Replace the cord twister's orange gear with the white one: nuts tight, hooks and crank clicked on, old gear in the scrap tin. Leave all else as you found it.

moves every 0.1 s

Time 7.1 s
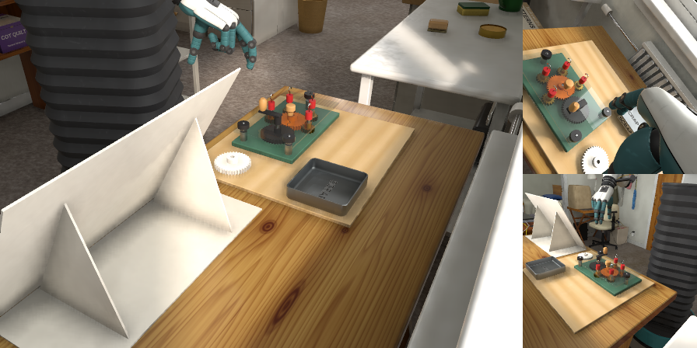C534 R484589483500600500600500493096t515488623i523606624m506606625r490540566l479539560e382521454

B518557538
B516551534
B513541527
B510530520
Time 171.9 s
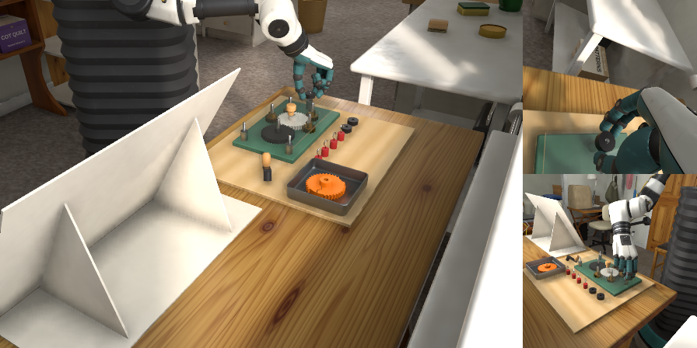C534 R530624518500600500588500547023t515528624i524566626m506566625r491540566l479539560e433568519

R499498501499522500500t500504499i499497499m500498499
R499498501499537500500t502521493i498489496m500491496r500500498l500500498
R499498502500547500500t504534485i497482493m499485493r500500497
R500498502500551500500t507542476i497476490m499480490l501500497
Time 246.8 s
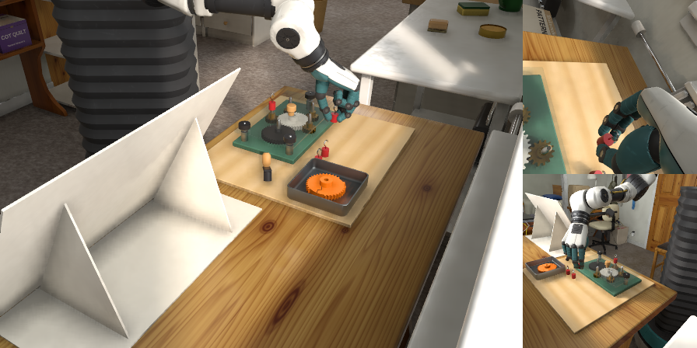C534 R539616479500600499597500522008t516536623i523559625m506558625r490540559l479540553e443554504

R474488542501495500500
R471496546501495500500t500513496m500493498r499501499l500501499
R471499546501495500500m500493497l500501499
R472500546500496500500
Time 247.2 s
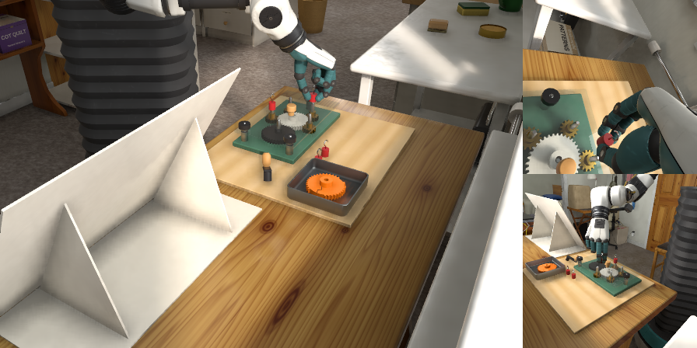C534 R528614496500600499596500529007t515537624i524559625m506558625r490541557l478541551e427558502

R472500546500496500500r500501499
R476505538501496501500
R485511524501497501500
R493513512
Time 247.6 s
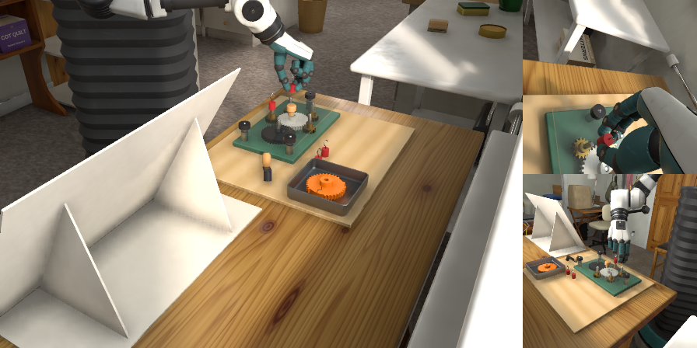C534 R518616510500600500594500534007t515537624i524559625m506558625r490542556l478542551e417561506

R498508505
hold
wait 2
R500498501
hold
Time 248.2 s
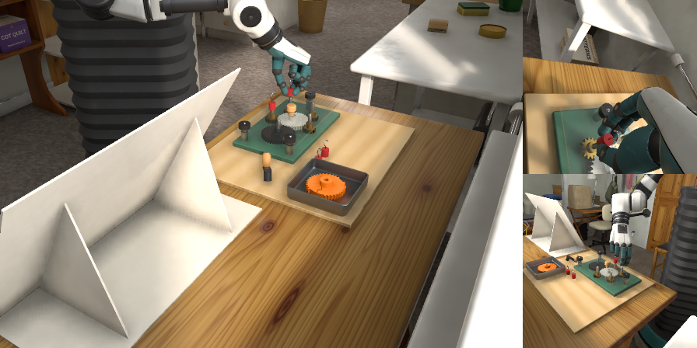C534 R518618511500600500594500534007t515537624i524559625m506558625r490542556l478542551e416563508

R501499501
R502499500
hold
hold
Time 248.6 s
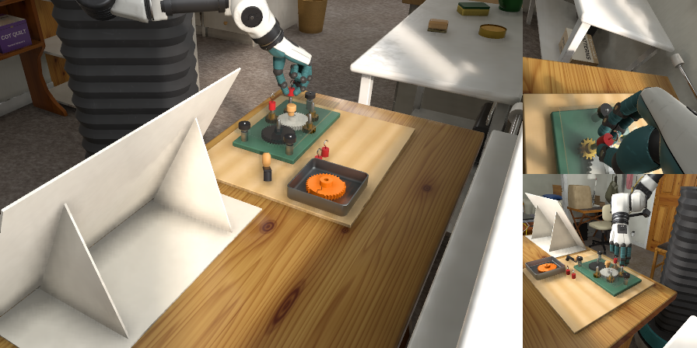C534 R518618511500600500594500534007t515537624i524559625m506558625r490542556l478542551e417563508

hold
R500500501
R500501500
R500502500
R500503500
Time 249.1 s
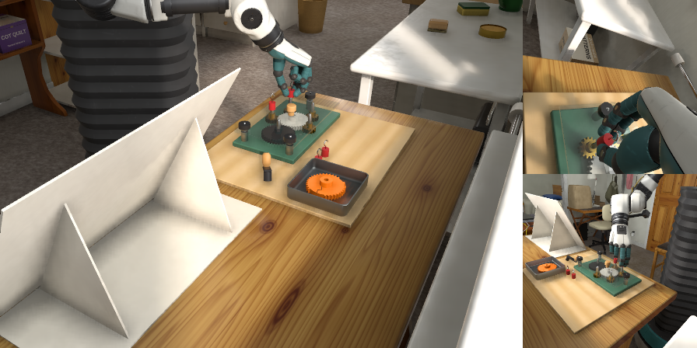C534 R518619511500600500594500534007t515537624i524559625m506558625r490542556l478542551e417563508

R500504501
R500504501
R500502501
Rt499512495i499493497r500501499
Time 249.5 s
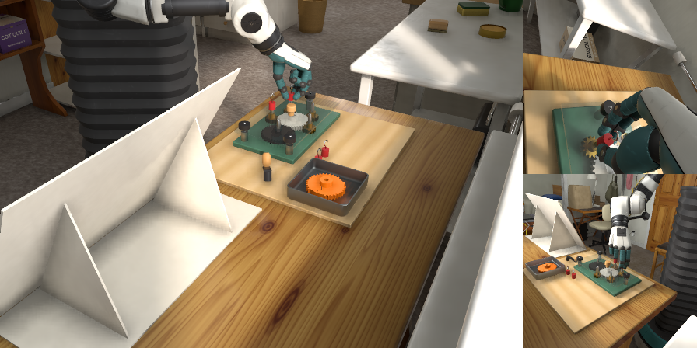C534 R518621511500600500594500534007t515537624i524559625m506558625r490542556l478542551e417564509

R500499501
hold
hold
R500501501
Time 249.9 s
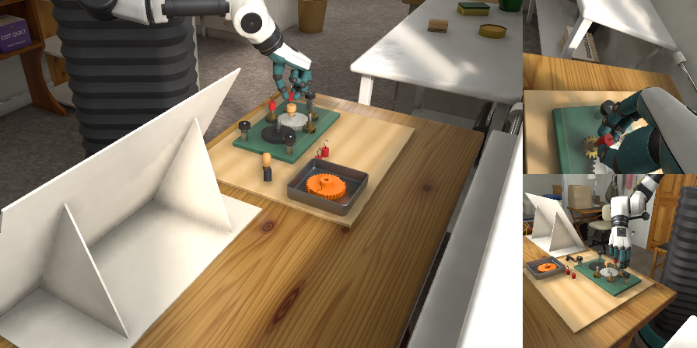C534 R518621511500600500594500534007t514536623i524558625m506558625r490543556l478542551e417564509

R500503501
R500504501
R500503501
R500503501
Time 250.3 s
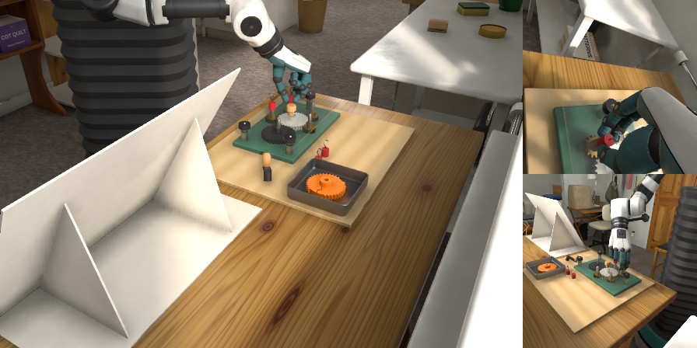C534 R518623511500600500594500534007t514536623i524557624m506557625r490543556l478542551e418564510

R500503501
hold
hold
hold
R500499500t501514496
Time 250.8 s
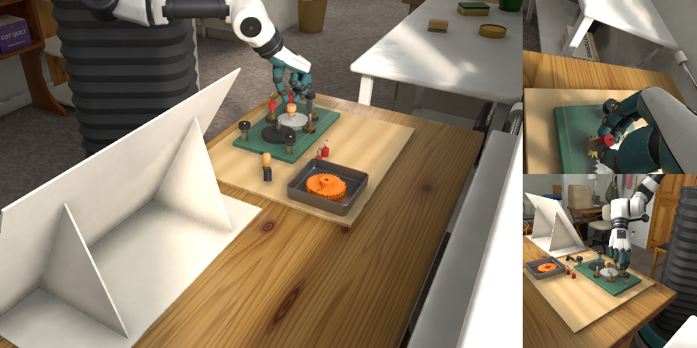C534 R518623511500600500594500534006t514536623i524557624m506557624r490543556l478542551e418564511

R499497501
R500496501
R500496501
R500496501
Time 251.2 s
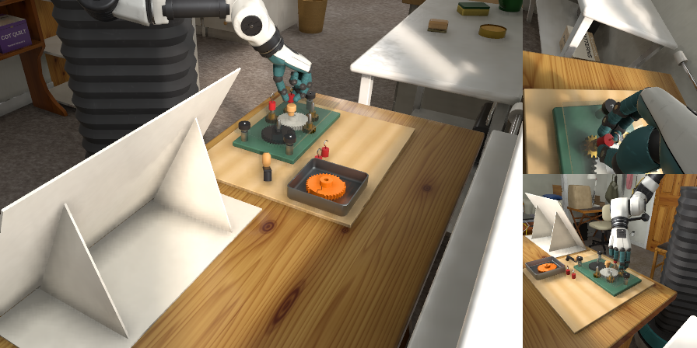C534 R518622511500600500594500534007t514536624i524558624m506557625r490543556l478542551e417564510

hold
hold
hold
Rt501507498i499497499m500497499
Rt500500499i500499500m500499500
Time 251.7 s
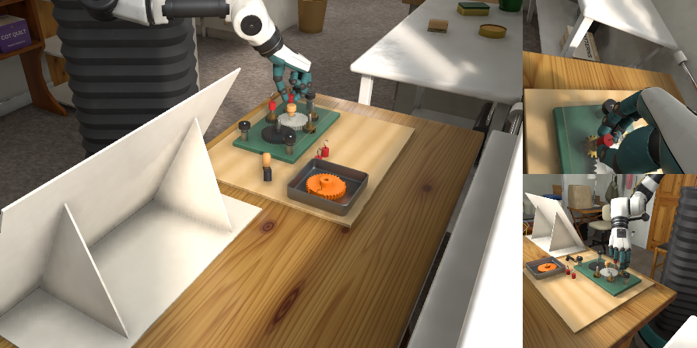C534 R518622511500600500594500534008t515536624i524558625m506558625r490543556l478542551e417564510

Rt500498500i500502500m500502500
Rt500496500i500504500m500504500
Rt500492500i500510500m500510500r500499502l500499501
R500496501t500491500i500510500m500510500r500496503l501497503
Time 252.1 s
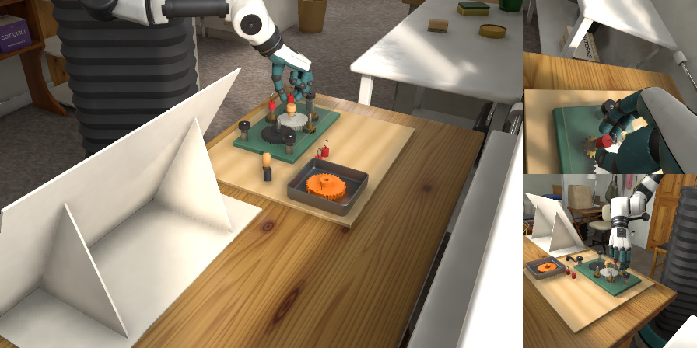C534 R518622511500600500594500534022t515529624i524565625m506565625r490542557l478541551e417564510

R500484501t500494500i500505500m500506500r500498506l501498505
R501472498500501500500t500498500r500499504
R505469485500503500500i500499501r500500503l500500502
R511475471500505500500r500500502l500500503
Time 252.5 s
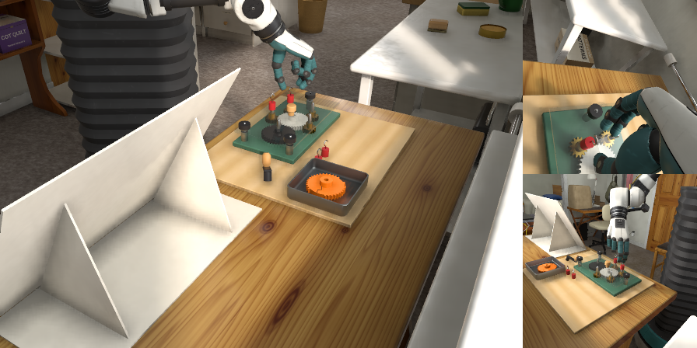C534 R519612507500600500595500531029t515525624i524568625m506569625r490540562l479539556e417560504

R517485458500505500500r500500502
R520494451500505500500r500500502l500500503
R520498447500506500500r500500502
R520498447500506500500r500500502
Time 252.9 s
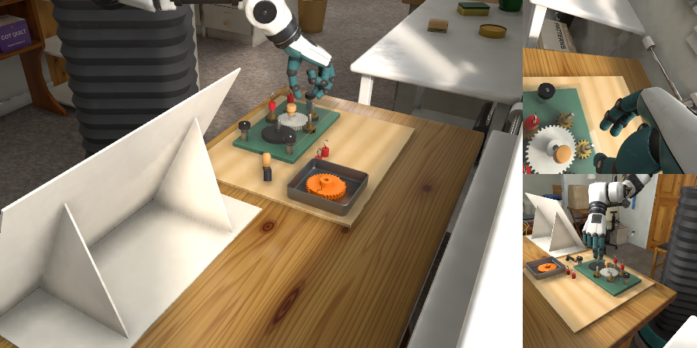C534 R527610487500600500597500524028t515525624i524568626m506569625r490540565l478539559e425553497

R520498447499506500500r500500502
R519501450499506499500
R513512464499504499500
R507524480499502500500
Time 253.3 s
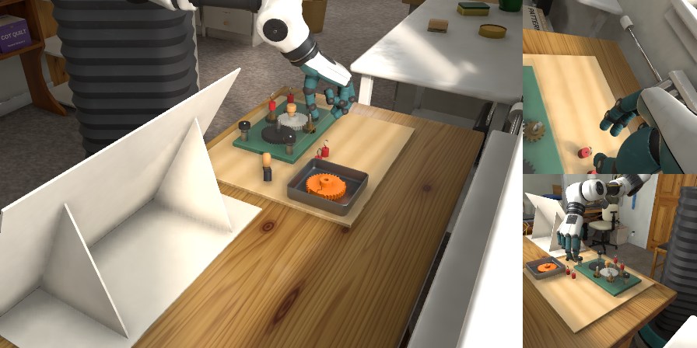C534 R534614469500600501598500518028t515525624i524568626m506569625r490540566l478539559e439550497

R502529494
R501525499
R499515501
hold
